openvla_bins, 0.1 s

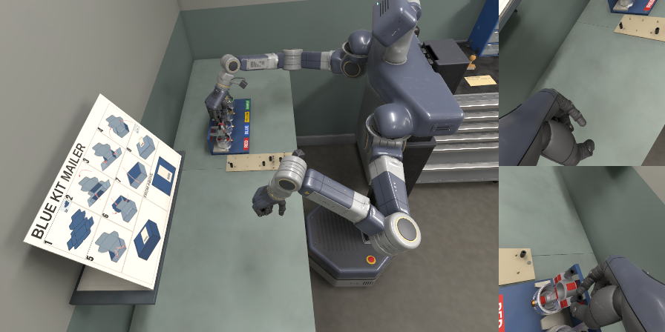R -128 -210 1385, 9 63 77, -71 59 -40, 5, tips 15 33 124, 16 61 126, 7 45 72, -9 41 65, -21 40 57. L 78 137 963, 32 69 65, 84 11 -53, 12, tips 15 -27 124, 15 -65 125, 7 -43 74, -10 -40 66, -22 -39 60. Base. Camera 1074, -9 -63 -77

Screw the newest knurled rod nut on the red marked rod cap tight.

128 128 128 128 128 128 23 125 129 128 131 128 128 128 128 128 128 128 128 128 128 128 128 128 128 128 128 128 31 128 128 128 128 128 128 128 128 128 128 128 128 128 128 128 128 128 128
